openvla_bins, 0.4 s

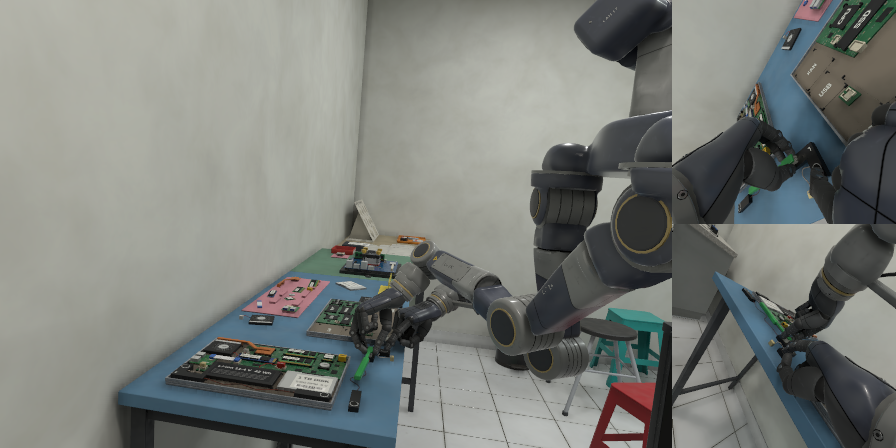R 160 305 1079, -40 91 -9, -77 -38 -50, 0, tips 33 78 95, 29 111 121, 5 40 64, -10 37 59, -22 37 54. L 74 274 1003, -12 97 -21, 98 9 -15, 6, tips 16 -35 124, 26 -55 125, 6 -58 125, -10 -43 56, -22 -42 51. Base. Camera 404, 7 -99 -11

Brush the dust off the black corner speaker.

128 128 128 128 128 128 0 128 128 128 128 128 128 128 128 128 128 128 128 128 128 128 133 127 140 128 128 128 0 128 128 128 128 128 128 128 128 128 128 128 128 128 128 128 128 128 128
